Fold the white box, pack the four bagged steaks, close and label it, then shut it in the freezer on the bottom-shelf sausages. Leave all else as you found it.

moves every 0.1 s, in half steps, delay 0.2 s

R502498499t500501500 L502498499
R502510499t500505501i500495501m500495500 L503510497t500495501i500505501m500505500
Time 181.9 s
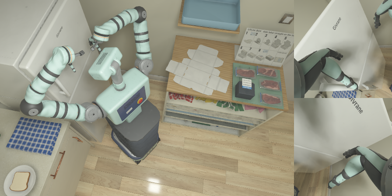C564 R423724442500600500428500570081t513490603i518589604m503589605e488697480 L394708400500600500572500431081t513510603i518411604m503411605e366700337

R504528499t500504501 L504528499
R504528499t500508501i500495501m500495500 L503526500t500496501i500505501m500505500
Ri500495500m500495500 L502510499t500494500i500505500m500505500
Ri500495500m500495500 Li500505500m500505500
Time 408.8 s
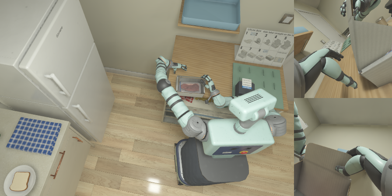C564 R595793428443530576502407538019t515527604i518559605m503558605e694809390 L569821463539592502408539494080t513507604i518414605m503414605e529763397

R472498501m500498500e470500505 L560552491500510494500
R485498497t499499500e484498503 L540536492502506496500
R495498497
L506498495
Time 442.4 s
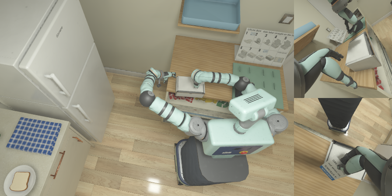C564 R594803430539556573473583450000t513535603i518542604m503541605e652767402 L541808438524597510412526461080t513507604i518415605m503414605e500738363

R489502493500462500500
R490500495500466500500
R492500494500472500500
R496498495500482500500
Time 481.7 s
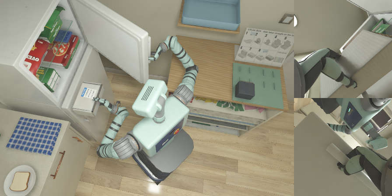C564 R495746443400509502498500400000t512537601i518540605m504535600e583793447 L410788388402499520499600500070t513506604i518423607m503423606e423825311

Rm501498499 L473412533501502504500e458448549
L472412532e461444546
L472410532e465442545
L472410532503500503500e467438544
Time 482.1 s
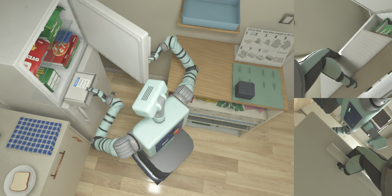C564 R495746443400509502498500400000t512537601i518540605m504535600e583794447 L402770397402498520498600500070t513506604i517423607m504424606e414814322

L475412529e471436540
L480424522e476444531
L487444516501502504500
L495466507
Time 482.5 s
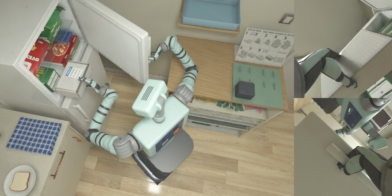C564 R495746443400509502498500400000t512537601i518540605m504535600e583794447 L396753404402497520498600501070t513506604i517423607m504424606e409802331

hold
Lt501467501i499520500m500513499
hold
hold
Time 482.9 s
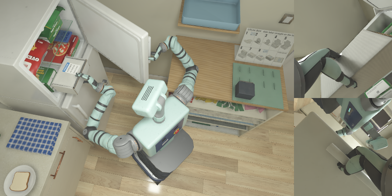C564 R495746443400509502498500400000t512537601i518540605m504535600e583794447 L394750406402497521497600500070t513506604i517423607m504424606e407799332

hold
L505492493
L505492490
hold
hold
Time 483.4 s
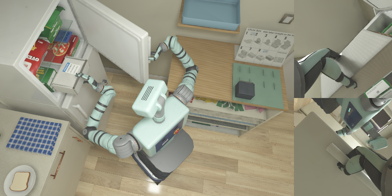C564 R495746443400509502498500400000t512537601i518540605m504535600e583794447 L394749406402497521497600500070t513506604i517424607m504424607e407799332

Ri497478487 L506492495
hold
L507492496
L514494504501508502500
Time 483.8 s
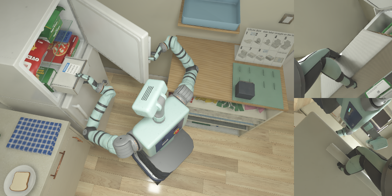C564 R495746443400509502498500400000t512537601i518540605m504535600e583794447 L394749405402497521497600500070t513506604i517424607m504424607e407799332

L522494513500520500500
Ri497477486 L528494521500528497500
L532496525499534496500
L533496530497536497500
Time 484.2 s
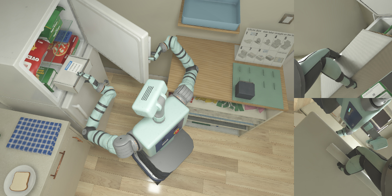C564 R495746443400509502498500400000t512537601i518540605m504535600e583794447 L398750409406499533499600500070t512506604i517424607m503424607e406797331

L533494530500536497500
L528496524500532497500
L521494516499524498500e485472494
L515494506500514500500
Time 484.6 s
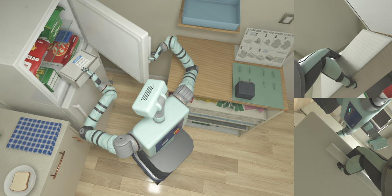C564 R495746443400509502498500400000t512537601i518540605m504535600e583794447 L404750418417503556502600499070t512506604i517424607m503424607e403792330

hold
hold
hold
L504470483500496500500
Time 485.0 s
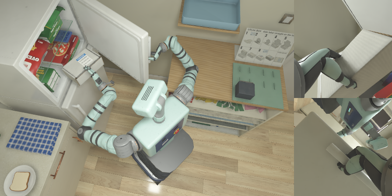C564 R495746443400509502498500400000t512537601i518540605m504535600e583794447 L405751419421504561503600498070t512506604i517424607m503424607e402790330

L503446469500492497500
L501430457499488496500
L500418450499484496500
L500414448499484496500e494462515
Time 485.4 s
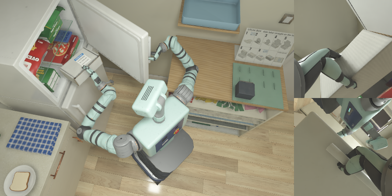C564 R495746443400509502498500400000t512537601i518540605m504535600e583794447 L405742414418507557506600496070t512506604i517424607m503424607e401787330

L501414449499484496500e493458516
L500414448499484496500e497456518
L500414448499484496500e494442515
L504412449499484496500e476368481
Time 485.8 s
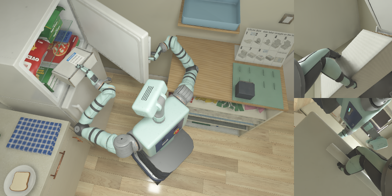C564 R495746443400509502498500400000t512537601i518540605m504535600e583794447 L403727405413512548511599495070t512506604i517424607m503424607e400780333

L503414451499484496500e474308441
Rt505526485 L500424450499486496500e493334436
L501440457499490496500e508394454
L503464476500494497500e507448478
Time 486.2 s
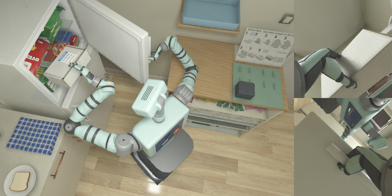C564 R495746443400509502498500400000t512537601i518540605m504535600e583794447 L402708393408517536516598494070t512506604i517424607m503424607e396745325

hold
hold
hold
hold
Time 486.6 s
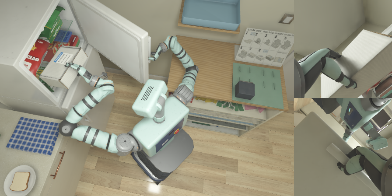C564 R495746443400509502498500400000t512537601i518540605m504535600e583794447 L401704391408520533519598494070t512506604i517424607m503424607e397737322

hold
L510492494
L510492494501500504500
L510494494
hold
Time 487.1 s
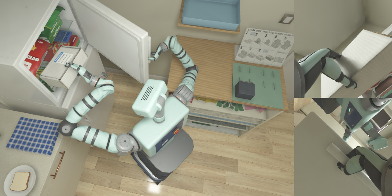C564 R495746443400509502498500400000t512537601i518540605m504535600e583794447 L402704391408520534519598494070t512506604i517424607m503424607e397737322

hold
hold
L505498506501506502500e497504497
L501504517501514502500e495512494
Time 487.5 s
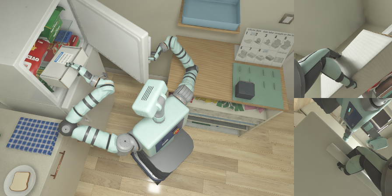C564 R495746443400509502498500400000t512537601i518540605m504535600e583794447 L402704391408519534518598493070t512506604i517424607m503424607e397737322

L499510527500522500500e488534495
L499512533500528500500
L501512528501526502500t503466502i500518501m499512499
L503508519501520502500
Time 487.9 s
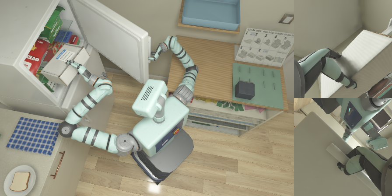C564 R495746443400509502498500400000t512537601i518540605m504535600e583794447 L400707398414521547518598490070t512506604i517424607m503424607e396742321

L505500509
hold
L508494494504502502500
Li499515500m501508499
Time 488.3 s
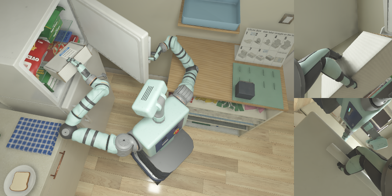C564 R495746443400509502498500400000t512537601i518540605m504535600e583794447 L400709402419521554517598488068t513507604i518426608m502426607e395747320

hold
hold
hold
L506492495
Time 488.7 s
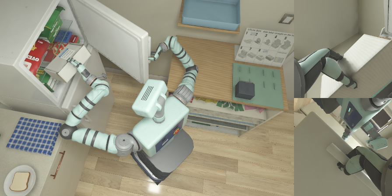C564 R495746443400509502498500400000t512537601i518540605m504535600e583794447 L400709402419521555517598489067t513506604i518427608m502426607e395747320

L505492493
L505492493
hold
hold
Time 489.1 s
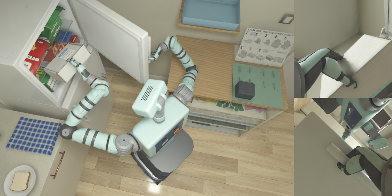C564 R495746443400509502498500400000t512537601i518540605m504535600e583794447 L400709402419521555517598489067t513506604i518427608m502426607e395747320

hold
R519494507500506500500 L516504491504500507500
R531494524500512500500 L527516488508500512500
R539496540501518502500 L535526486510502515500t502466501i498513500m502509499
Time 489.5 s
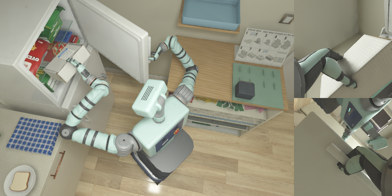C564 R495746445400509504496500400000t512538601i518540605m504535600e583794447 L400710401419519555516598489067t513506604i518427608m502426607e394748320

R547496552501522502500 L540534485511502519500
R547496555500522500500 L542536485511502522500
R545496553500520500500i497477486 L542538485512502521500
R544496552503520500500 L542538485512502521500
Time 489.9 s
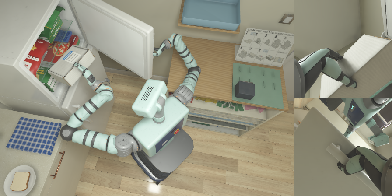C564 R502746457402509517483499401000t512538601i518540605m504535600e588794444 L407718399418505557503600495067t513506604i517427608m503426607e394753320

R542496553503520500500 L542540485512504521500
R541496552501520502500e516490494 L544548484511502519500
R540496547501518502500 L550556484510500515500
R535496536500514500500 L552560484509500513500
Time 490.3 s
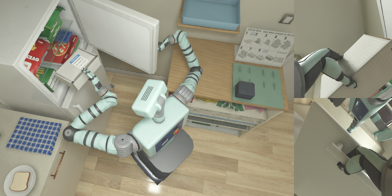C564 R507746470405509530470500405000t512538601i518540605m503535601e591792444 L415728396420490559489599503067t513506605i517427608m503426607e393764321

R529496522500512500500 L554564483508500512500e519582516
R523496509 L554566483508498512500e523582515
L554566483508498512500e526580509
L554566483506500510500e530576501
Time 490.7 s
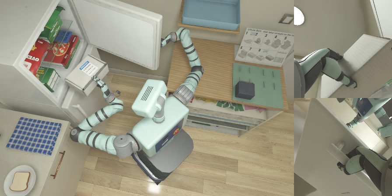C564 R510746477407509536464499407000t512538601i518540605m504535601e592791443 L425743393421481558482598508067t513506605i517427608m503426607e397783325

L551566483505500509500e530570495
L545566485505500506500e529564491
L538566486e529558488
L538566486e530554483
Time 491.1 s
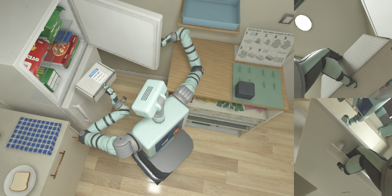C564 R510746477407509536463499407000t512538601i518540605m504535601e592791444 L435759390422476557478597511067t513506605i517427608m503426607e404800324

L538564486t501466501e531550481
L532554488e525538484
L523538491e517526489
L515516493e507512496
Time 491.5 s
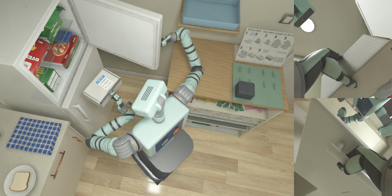C564 R510746477407509536463499407000t512538601i518540605m504535601e592791443 L441774388422475557477597511067t513506605i517427608m503426607e411812320

hold
hold
L507494496
Rt504520490i497482490
Rt501507497i499493497m500499499
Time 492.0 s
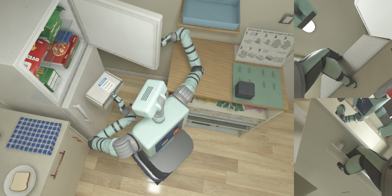C564 R510746477407509536463499407000t512538601i518540605m504535601e592791444 L442777387422475557478597511067t512506605i517427608m503426607e413814319

Rt500499500i500501500m500501500
R518496493i500501500m500502500
Rt499498500i500500499m499503500
Rt499498500i499500499m499504501
Rt499494501i500504499m498509502
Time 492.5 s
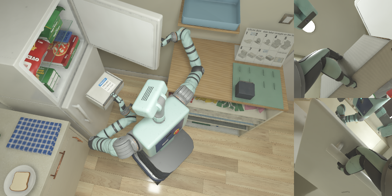C564 R512746477407509537463499407000t513535602i519545606m504536600e592791443 L443777387422475557477597511067t512506605i517427608m503426607e413814319

Rt499485502i500514499m498516504
Rt499476501i500520498m499518503
Rt500475501i499522500m500519503 L499496498
Rt501484501i499514501m502519502
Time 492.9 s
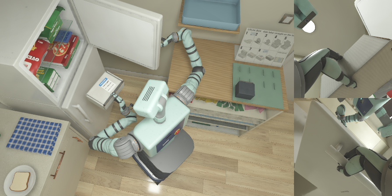C564 R513746477408509537463500407010t512526603i518552605m501547603e592791443 L443777387422475557477597511067t512506605i517427608m503426607e413814319

Rt501494500
Rt500501500
Rt500502500m501505500
hold
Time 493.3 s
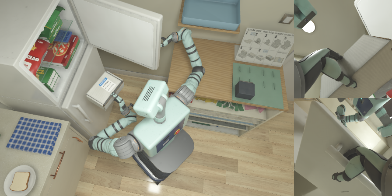C564 R513746477408509537463500407048t513508604i518570605m503567605e592791443 L443777388422475557477597511067t512506605i517427608m503426607e413813319

hold
Rm500502500
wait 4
R498494494
R496494493
R498496494
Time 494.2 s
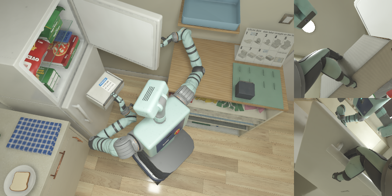C564 R513746477408509537463500407048t513509604i518570606m504570605e592791443 L443777388422475557477597511067t512506605i517427608m503426607e413813319

hold
hold
R515496490m500499500
R533494483
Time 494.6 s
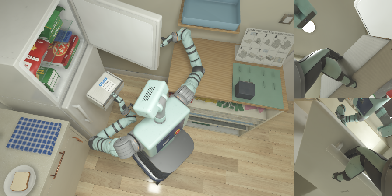C564 R512746476407509537463500407049t513509604i518570606m503571605e592791443 L443777388422475557477597511067t512506605i517427608m503426607e413813319

R549490474
R556490471
R550492476
R537494482
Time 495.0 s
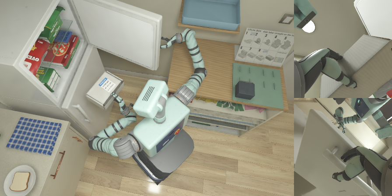C564 R522745472408509537462500407048t513509604i518570606m503570605e598792439 L443777388422475557477597511067t512506605i517427608m503426607e413813319

R519494489
R505496493
hold
hold
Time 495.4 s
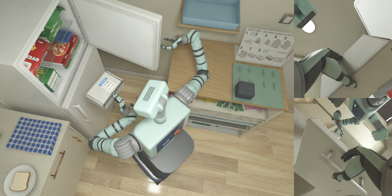C564 R527745470408509537463500407048t513509604i518570606m503570605e600793437 L443777388422475557477597511067t512506605i517427608m503426607e412813319

hold
B493500500
B480499500
B467497500
B456496499
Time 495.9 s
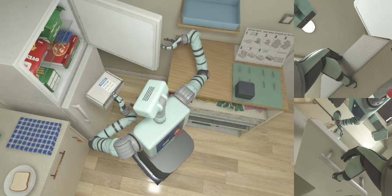C564 R527745470408509537463499407048t513509604i518570606m503570605e604793434 L443777387421476557478597510067t512506605i517427608m503426607e415814316

B448495499
B443495500
B441495500
B443496499
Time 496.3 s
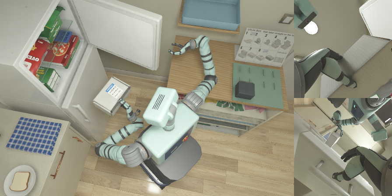C564 R545745454408508537463500407048t513509604i518570606m503570605e620793419 L461776372422475557477597511067t512506605i517427608m503426607e432814302

B449496499
B458496500
B469497500
B482499499
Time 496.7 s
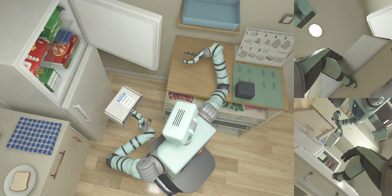C564 R563744438408508537463500407048t513509604i518570606m503570605e637793404 L478776355422475557477597511067t512506605i517427608m503426607e448813287

hold
hold
hold
hold
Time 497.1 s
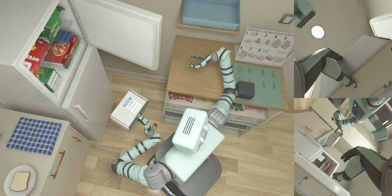C564 R568745433408508538462500407048t513509604i518570606m503570605e640793400 L483776351422475557477597511067t512506605i517427608m503426607e452813284

hold
hold
L502494496503500503500
hold
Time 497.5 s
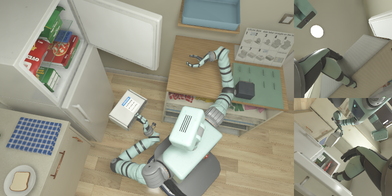C564 R567745434408509538462500407048t513509604i518570606m503570605e640793400 L482777352422475557477597511067t512506605i517427608m503426607e452814284

hold
L499496496
R500498494 L502494496
R495506497495502494500
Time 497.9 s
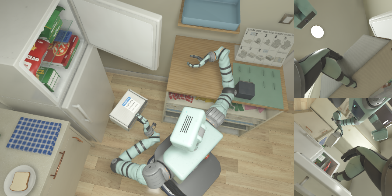C564 R567745434408509537462500407048t513509604i518570606m503570605e640793400 L482777352422475557477597511067t512506605i517427608m503426607e452813284

R480522501486506486500e494500505
R464542507476512478500e484508509
R448562510466518469500e481510511
R438578508459526461500e479508512
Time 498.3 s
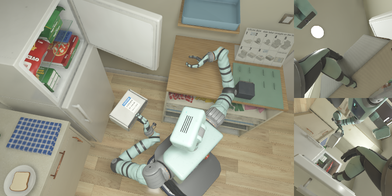C564 R564749435410519539459495409048t513509604i518570606m503570605e639793401 L483776352422475557477597511067t512506605i517427608m503426607e452813284

R433590504455534457500e475510514
R429594500454540458500e470510515
R427596494454548461500e468510514
R426592487457554465500e463510515
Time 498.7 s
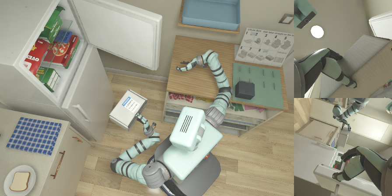C564 R550770438431557545437484424048t513509604i518570606m503570605e633796404 L482776352422475557477597511067t512506605i517427608m503426607e452814284

R425582477464558476500e462510517
R423570468470560486500e460512515
R424554463475558498500e458510515
R424538454481552511500e459508514
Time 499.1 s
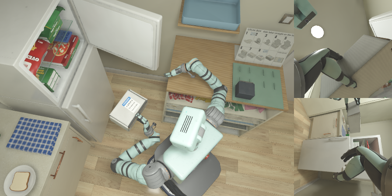C564 R534791435466583544409483462048t513509604i518570606m503570605e625798407 L482777352422475557477597511067t512506605i517427608m503426607e452814284

R427526444484544521500e462510511
R431512438485536529500e464508510
R439502434484528534500e468506509
R447494435486518536500e472506508
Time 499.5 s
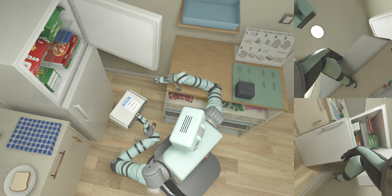C564 R518800424475588541404472501048t513509604i518570606m503570605e616799410 L482776352422475557477597511067t512506605i517427608m503426607e452813284

R458488438487512534500e475504505
R468488446489506530500e481502503
R477490457491502523500e488500502
R487490469493500516500e491500502
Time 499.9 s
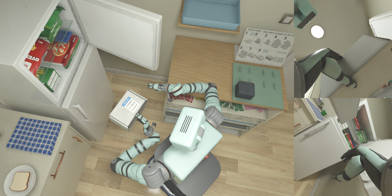C564 R507799411458583536415450518048t513509604i518570606m503570605e610800411 L482776352422475557477597511067t512506605i517427608m503426607e452813284

R496492485
hold
hold
hold
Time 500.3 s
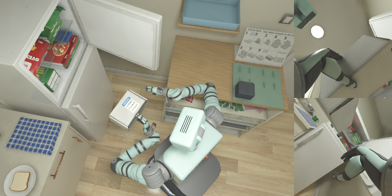C564 R504798406451580533421443521048t513509604i518570606m503570605e609800412 L482777352422475557477597511067t512506605i517427608m503426607e452813284

R502498496
hold
Re489538481
Re477574457 L500496497
Re468586443
